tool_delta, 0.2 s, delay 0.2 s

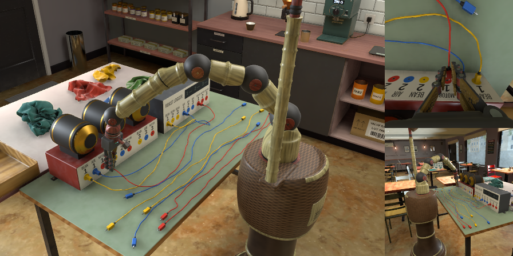R -362 1049 1409, -15 98 9, -49 1 -87, 13. Base. Camera 1135, 1 51 86, 100 -1 0

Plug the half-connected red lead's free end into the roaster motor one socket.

R494495517502500508487
